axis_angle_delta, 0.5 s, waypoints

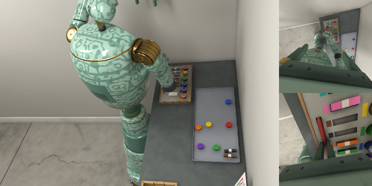R 325 -74 33, -2 0 -100, 40 -92 -1, 11. L 345 -47 637, 0 0 -100, 0 -100 0, 110. Base. Camera -741 -918 1390, 48 51 -72, 53 -82 -23

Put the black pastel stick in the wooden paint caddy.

right position: 0.0 0.0 0.0; gripper: 2.2
left position: 0.0 0.0 0.0
base: 0.0 0.0 0.0
